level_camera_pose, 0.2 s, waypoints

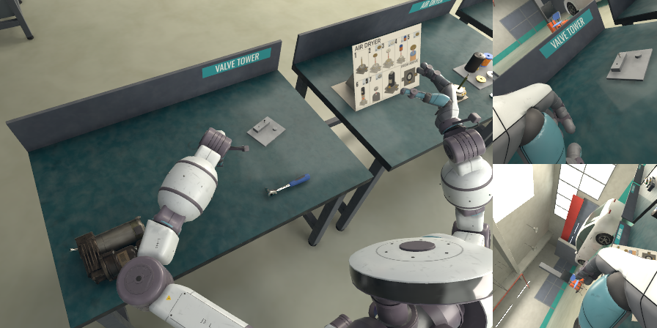R 569 688 842, -77 -10 62, 63 -4 78, 119, tips 21 -14 152, 30 130 154, 6 130 155. L -52 1046 781, 0 100 -1, 16 -1 -99, 8, tips 24 -38 133, 26 -79 136, 9 -54 93. Base. Camera 1134, 4 81 58, 100 -5 0
R642672460423490562563496578119t500500500i500500500m500500500 L487762445500600499516499401008t500500500i500500500m500500500 B500500500

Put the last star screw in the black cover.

R642672460422490562563496578119 L495763457500600500516500401008t500501500
